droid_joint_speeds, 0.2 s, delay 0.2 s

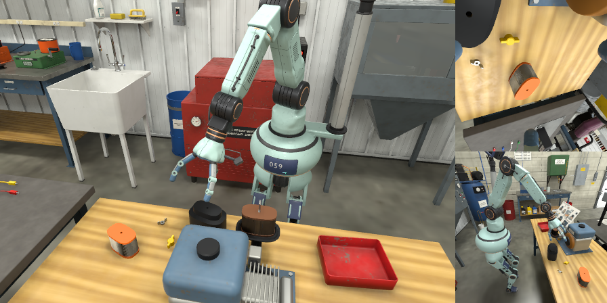R joints 19 19 115 -9 10 6, 512 -199 217, 45 -22 -87, 84 -23 49, 134, tips 0 -76 147, 65 37 147, -64 37 147. Torso joints 287. Base. Camera 1132 89 740, -82 -26 -51, -30 95 1

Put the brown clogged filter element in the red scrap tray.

[-0.21, -0.23, 0.44, -0.50, -0.65, 1.44, 0.06, 0.000, 0.000, 0.000, 0.000, 0.000, 0.000, 0.000, 0.000, 0.000, 0.000, 0.000, 0.000, 0.00]
